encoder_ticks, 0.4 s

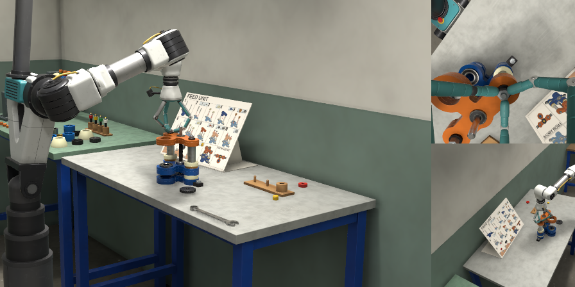R joints 120 11 -110 91 114 -76 59, 603 58 151, 0 0 -100, 97 24 0, 18, tips 0 -15 166, 15 6 166, -12 10 168. Torso joints 281. Base. Camera -711 -2015 644, 58 79 -21, 81 -59 1
3411,2170,796,3080,3346,1186,2719,18,0,-15,166,15,6,166,-12,10,168,281,0,0,2048

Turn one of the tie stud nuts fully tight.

3421,2173,810,3073,3357,1167,2715,24,0,-18,166,17,9,166,-16,11,168,281,0,0,2048
